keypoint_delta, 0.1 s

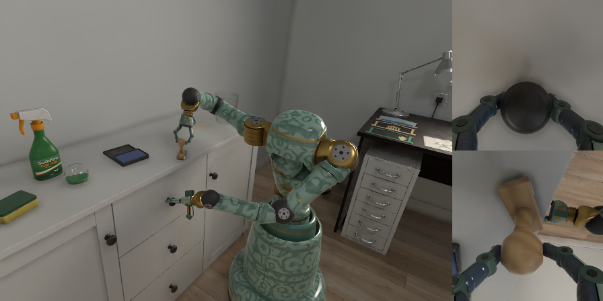R -135 442 988, -13 92 -38, 95 0 -32, 26, tips 0 -23 96, 0 14 96. L -166 647 888, -87 36 34, -49 -53 -69, 23, tips 0 17 98, 0 -17 97. Camera 730, 3 43 90, 100 -6 0

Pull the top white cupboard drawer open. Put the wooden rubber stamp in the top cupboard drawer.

R500500500515500495485500506t500531483i500463469 L501500500510513516489490486t500479488i500538474
